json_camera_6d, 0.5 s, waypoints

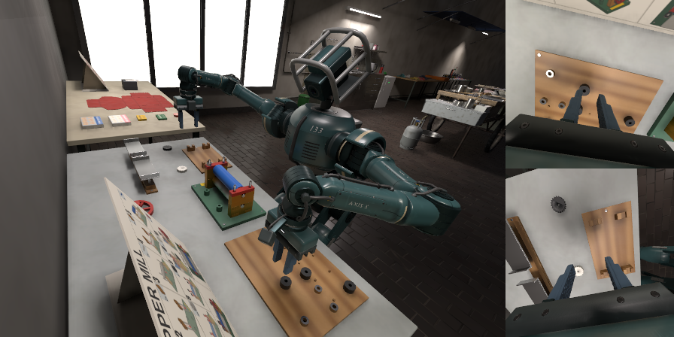R -280 -191 1047, -11 87 48, 83 -19 53, 55. L 69 214 546, -10 87 48, -55 -45 70, 28. Base. Camera 522, 11 -87 -48
{"right": {"position": [-0.280, -0.191, 1.047], "rotation": [-0.547, -0.458, 0.701, 0.830, -0.187, 0.525], "gripper": 0.055}, "left": {"position": [0.069, 0.214, 0.546], "rotation": [-0.827, 0.190, -0.529, -0.552, -0.448, 0.703], "gripper": 0.028}, "base": [0.000, 0.000, 0.000]}

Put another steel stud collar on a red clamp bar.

{"right": {"position": [-0.280, -0.191, 1.047], "rotation": [-0.547, -0.459, 0.700, 0.830, -0.188, 0.525], "gripper": 0.055}, "left": {"position": [0.114, 0.291, 0.493], "rotation": [-0.828, 0.196, -0.526, -0.553, -0.444, 0.705], "gripper": 0.028}, "base": [0.000, 0.000, 0.000]}
